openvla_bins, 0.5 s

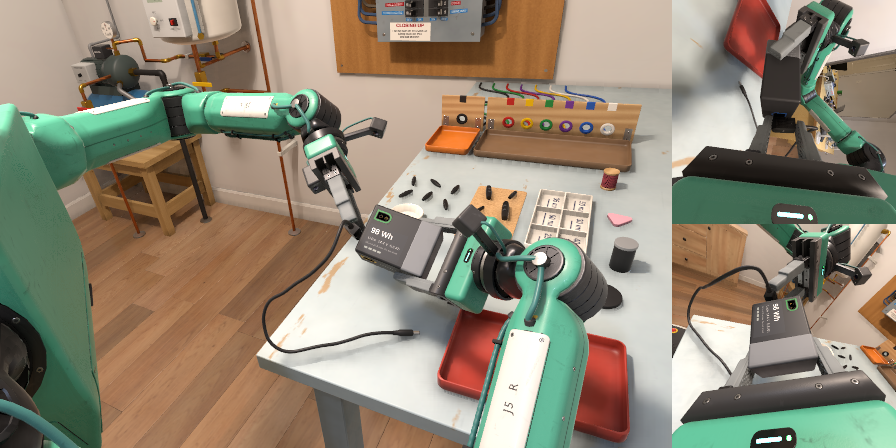R 113 38 644, -58 -10 81, 43 -88 20, 75. L 25 -4 668, 29 84 -46, -32 -36 -87, 34. Camera 527, -10 -84 -54

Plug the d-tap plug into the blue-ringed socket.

128 128 128 128 128 128 150 118 121 134 131 127 133 55
